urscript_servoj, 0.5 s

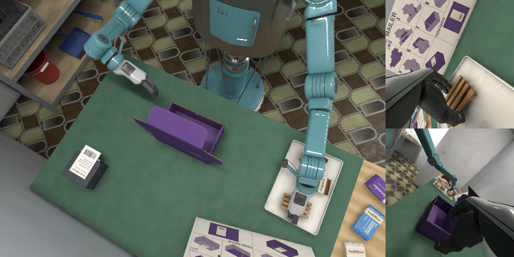R joints 49 36 -19 95 89 -87 -44, 503 -189 1030, 6 25 -97, 22 94 26, 63, tips 16 8 125, 21 86 125, 4 86 125. L joints 56 29 -18 47 20 -55 -10, 663 475 874, 0 32 -95, -100 0 0, 57, tips 15 -7 125, 21 -78 126, 4 -79 126. Torso joints 323. Base. Camera 790 201 1847, -25 -20 -95, -41 91 -8
servoj([0.8547, 0.6318, -0.3337, 1.6523, 1.5584, -1.5235, -0.7644]) # right
rq_move(87) # right
set_thumb([0.016, 0.008, 0.125]) # right
set_index([0.021, 0.086, 0.125]) # right
set_middle([0.004, 0.086, 0.125]) # right
servoj([0.9796, 0.4984, -0.3198, 0.8235, 0.3422, -0.9630, -0.1753]) # left
rq_move(104) # left
set_thumb([0.015, -0.007, 0.125]) # left
set_index([0.021, -0.078, 0.126]) # left
set_middle([0.004, -0.079, 0.126]) # left
set_torso([0.323])
set_base([0.000, 0.000, 0.0000])

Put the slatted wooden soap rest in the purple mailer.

set_thumb([0.015, 0.008, 0.125]) # right
set_index([0.021, 0.087, 0.125]) # right
set_middle([0.004, 0.085, 0.126]) # right
rq_move(152) # left
set_thumb([0.016, -0.020, 0.124]) # left
set_index([0.021, -0.071, 0.124]) # left
set_middle([0.004, -0.073, 0.124]) # left
set_base([0.000, 0.000, 0.0001])
